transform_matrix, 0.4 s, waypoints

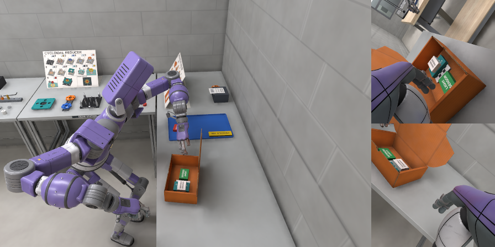R 349 -402 153, 0 0 -100, 87 50 0, 96, tips 15 -12 123, 24 106 124, 6 106 126, -10 40 66. L 444 86 120, 30 4 -95, -14 99 0, 82, tips 15 2 124, 24 -95 126, 6 -96 126, -10 -40 66. Base. Camera 700 -898 1093, -20 76 -62, 97 26 0
right matrix: -0.499 0.867 0.004 0.349 0.867 0.499 0.001 -0.402 -0.001 0.003 -1.000 0.153; gripper: 0.096; thumb: 0.015 -0.012 0.123; index: 0.024 0.106 0.124; middle: 0.006 0.106 0.126; ring: -0.010 0.040 0.066
left matrix: -0.943 -0.137 0.305 0.444 -0.131 0.991 0.040 0.086 -0.307 -0.003 -0.952 0.120; gripper: 0.082; thumb: 0.015 0.002 0.124; index: 0.024 -0.095 0.126; middle: 0.006 -0.096 0.126; ring: -0.010 -0.040 0.066
base: 0.000 0.000 0.000

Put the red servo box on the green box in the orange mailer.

right matrix: -0.499 0.867 0.003 0.349 0.867 0.499 0.000 -0.402 -0.002 0.002 -1.000 0.152; index: 0.024 0.105 0.124; middle: 0.006 0.106 0.125; ring: -0.010 0.040 0.067
left matrix: -0.985 -0.106 0.135 0.380 -0.105 0.994 0.014 0.235 -0.136 0.000 -0.991 0.107; thumb: 0.014 0.001 0.124; ring: -0.010 -0.040 0.065
